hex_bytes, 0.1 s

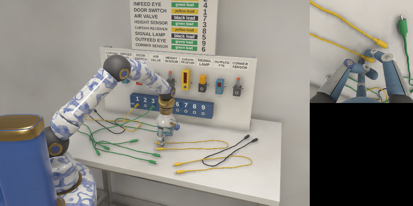R 26 767 1262, -6 100 -1, -100 -6 -3, 28, tips 0 28 102, 16 9 146, -16 9 146. Base. Camera 781, -1 41 91, 100 2 0

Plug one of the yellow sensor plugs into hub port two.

80180C7F6800800800CD3800800800800800800800800800800800800
